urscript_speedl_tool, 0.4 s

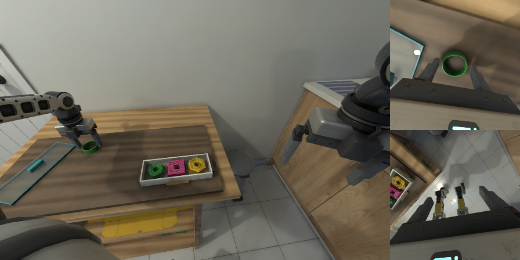R 253 253 174, 0 100 0, 92 0 -40, 110. L -451 449 422, 0 100 0, 99 0 13, 72. Base. Camera 1293, 0 66 75, 100 0 0

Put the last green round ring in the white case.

speedl(in_tool([0.000, 0.000, 0.000, 0.00, 0.00, 0.00]), a=5) # right
rq_move(0) # right
speedl(in_tool([-0.001, 0.001, 0.010, 0.00, 0.00, 0.00]), a=5) # left
rq_move(87) # left
set_base([0.000, 0.000, 0.000])
